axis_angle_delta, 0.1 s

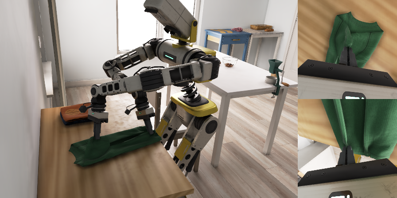R 249 81 39, -11 47 -88, 7 -88 -48, 2. L 523 67 77, 18 25 -95, 18 -96 -21, 3. Base. Camera 793 1041 710, -44 -80 -41, -88 47 3

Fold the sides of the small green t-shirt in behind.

right position: 0.1 -0.6 -0.4; rotation: 0.96 0.08 0.26 2.0; gripper: 0.1
left position: 0.1 -1.3 -1.1; rotation: 0.84 -0.47 0.27 1.8; gripper: 0.2
base: 0.0 0.0 0.0
